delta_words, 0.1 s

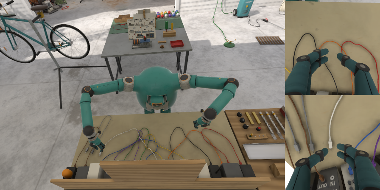R -446 1117 482, 2 99 -12, 96 -5 -27, 21, tips 0 -20 146, 12 19 147, -12 19 147. L 330 1043 596, -4 98 22, 100 5 -2, 22, tips 0 20 146, 12 -18 147, -12 -19 146. Base. Camera 2038, -7 74 67, 100 10 0

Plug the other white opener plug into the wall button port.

R left 4 down 33 near 1 tipaway 0 open 1t500500500i500500500m500500500 L right 0 open 1t500500500i500500500m500500500
